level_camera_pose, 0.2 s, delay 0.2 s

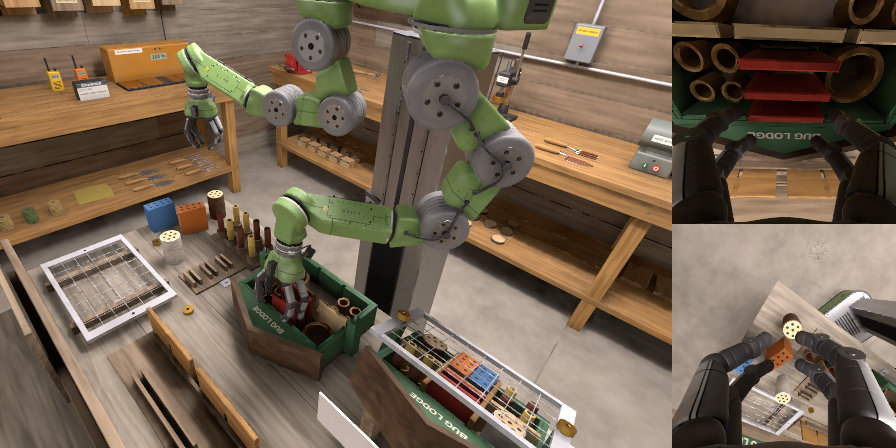R -388 518 1154, 1 100 0, 99 0 -13, 25, tips 18 -21 146, 18 21 147, -18 21 147, -18 -20 147. L -91 681 624, -14 98 -16, 73 -1 -68, 96, tips 18 57 146, 18 -55 147, -18 -42 146, -18 41 146. Base. Camera 1581, 4 57 82, 100 -7 0
R403630538501600500599500487025t500500500i500500500m500500500r500500500 L477670406486598484573499432096t500500500i500500500m500500500r500500500 B500500500

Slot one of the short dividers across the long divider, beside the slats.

R403630538501600500599499487025 L477670406486598484573499432085t500494500i500505500m500492500r500509501
